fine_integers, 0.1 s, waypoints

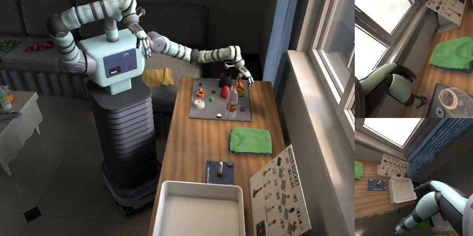R 404 -9 644, 0 0 -100, 100 0 0, 81, tips 13 -10 103, 18 89 104, 3 90 105. L 415 618 243, -1 1 -100, -93 -36 0, 48, tips 12 -9 104, 17 -69 105, 3 -69 105. Base. Camera 1482 -520 1242, -66 41 -63, 54 84 -2
40359,-915,64400,22197,22221,-27,8060,1260,-1035,10330,1782,8898,10428,339,8962,10528,41485,61824,24344,-25893,17777,124,4754,1210,-899,10444,1749,-6903,10515,312,-6923,10536,0,0,0

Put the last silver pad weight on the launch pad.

40544,-984,64339,22214,22230,-32,8060,1258,-1031,10331,1784,8895,10429,337,8960,10529,38584,66126,16401,-24699,19489,-3,4765,1217,-881,10444,1845,-6903,10510,314,-6931,10535,-57,42,-1
